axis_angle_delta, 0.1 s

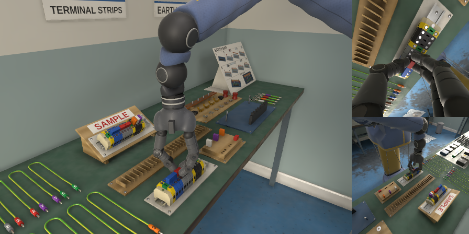R 566 -113 69, -10 1 -99, -85 -53 8, 3, tips 0 -12 176, 15 11 178, -15 15 178. Camera 203 308 473, 60 -68 -41, -75 -66 1

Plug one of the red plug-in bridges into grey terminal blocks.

position: 0.0 -0.1 -0.4; rotation: -0.62 0.75 -0.24 0.2; gripper: 0.2; thumb: 0.0 0.1 0.0; index: 0.0 0.0 0.0; middle: 0.0 -0.1 0.0
